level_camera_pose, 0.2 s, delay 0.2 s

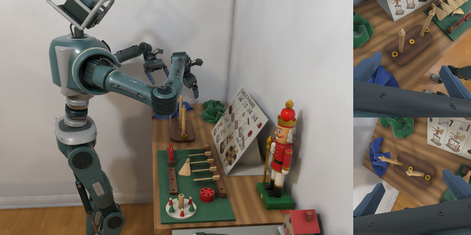R 57 472 1417, 19 80 57, 66 32 -67, 110. L -77 515 1698, 46 74 -49, -73 0 -68, 110. Base. Camera 773, 0 40 92, 100 -1 0
R514618604519580557566532433110 L481629675546574451427500432110 B500500500

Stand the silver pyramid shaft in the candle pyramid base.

R503619594506595530545525414110
